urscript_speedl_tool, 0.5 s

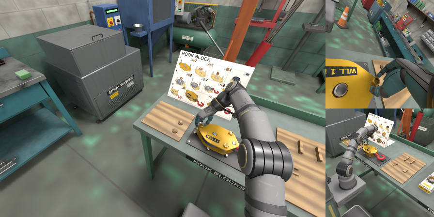R 190 524 426, -1 100 0, -99 -1 -13, 16, tips 12 20 104, 13 60 105, 6 37 62. Base. Camera 590, 0 70 72, 100 0 0

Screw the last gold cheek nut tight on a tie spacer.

speedl(in_tool([0.001, -0.001, 0.000, 0.00, 0.00, 0.62]), a=5)
rq_move(238)
set_thumb([0.000, 0.011, 0.000])
set_index([0.001, -0.016, 0.000])
set_middle([0.000, 0.000, 0.000])
set_base([0.000, 0.000, 0.000])
